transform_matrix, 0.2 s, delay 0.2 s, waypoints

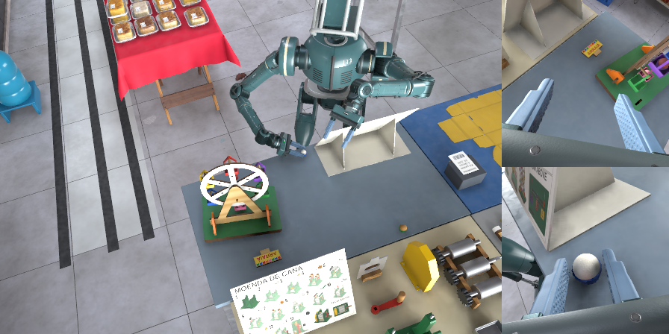R 355 -104 27, -4 91 -42, 100 5 0, 38. L 608 51 424, 65 -34 -68, -46 -89 0, 68. Base. Camera 1655 69 1631, -58 -20 -79, -21 97 -9
right matrix: -0.024 0.999 -0.043 0.355 0.421 0.049 0.906 -0.104 0.907 0.003 -0.422 0.027; gripper: 0.038
left matrix: 0.602 -0.461 0.652 0.608 -0.311 -0.887 -0.341 0.051 0.736 0.002 -0.677 0.424; gripper: 0.068
base: 0.000 0.000 0.000

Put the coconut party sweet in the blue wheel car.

right matrix: -0.020 0.999 -0.045 0.356 0.422 0.050 0.905 -0.104 0.906 -0.001 -0.422 0.026; gripper: 0.035
left matrix: 0.607 -0.461 0.647 0.608 -0.314 -0.887 -0.337 0.052 0.730 0.001 -0.684 0.424
